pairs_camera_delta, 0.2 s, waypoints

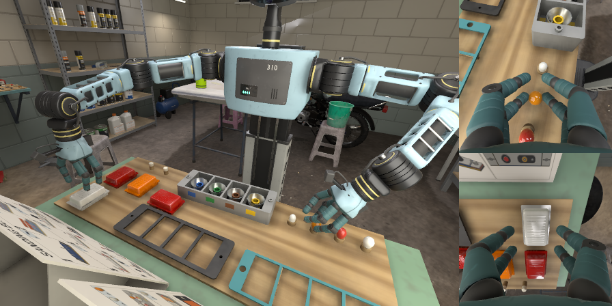R -430 77 633, -4 88 46, -91 -23 36, 63, tips 19 -40 131, 19 40 131, -19 40 131, -19 -40 131. L 222 174 572, -63 61 47, 22 -44 87, 15, tips 19 17 131, 19 -15 130, -19 -19 132, -19 19 132. Base. Camera 464, 4 -88 -47

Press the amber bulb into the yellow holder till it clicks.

R: position x=+0 y=+0 z=+0 rotation rx=+0.0 ry=+0.0 rz=-0.1 grip=+1 thumb thumb_x=+0 thumb_y=+0 thumb_z=+0 index index_x=+0 index_y=+0 index_z=+0 middle middle_x=+0 middle_y=+0 middle_z=+0 ring ring_x=+0 ring_y=+0 ring_z=+0 | L: position x=+0 y=+0 z=+0 grip=+4 thumb thumb_x=+0 thumb_y=+1 thumb_z=+0 index index_x=+0 index_y=-2 index_z=+1 middle middle_x=+0 middle_y=+1 middle_z=+0 ring ring_x=+0 ring_y=-1 ring_z=+0
